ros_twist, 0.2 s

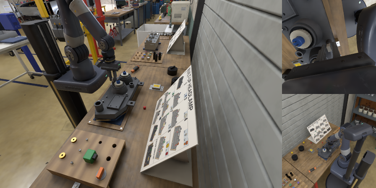R 301 -49 973, 0 0 -100, -100 7 0, 21. Base. Camera 649 -701 1417, -20 76 -63, 97 23 -3

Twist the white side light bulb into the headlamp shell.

twist: {linear: {x: 0.005, y: -0.001, z: 0.129}, angular: {x: 0.00, y: 0.00, z: 0.00}}
gripper: {position: 0.021}
cmd_vel: {linear: {x: 0.000, y: 0.000}, angular: {z: 0.00}}
